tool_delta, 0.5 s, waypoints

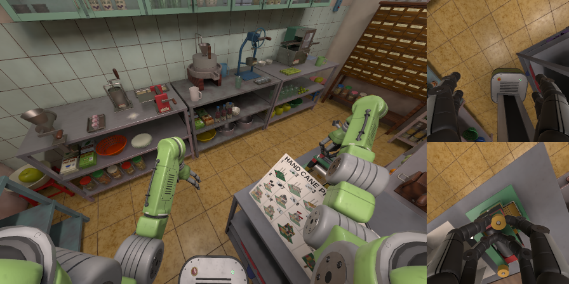R 559 539 441, 0 100 0, 100 0 -5, 17, tips 19 -15 145, 18 18 145, -18 4 146, -18 -5 146. L -144 624 322, 0 100 0, 100 0 -1, 126, tips 18 74 147, 18 -74 147, -18 -74 147, -18 74 147. Base. Camera 712, 0 72 69, 100 0 0

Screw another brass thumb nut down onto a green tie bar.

R507488501500500612485t500531482i500456472m500458465r500542465 L500500500500500500500 B500500500
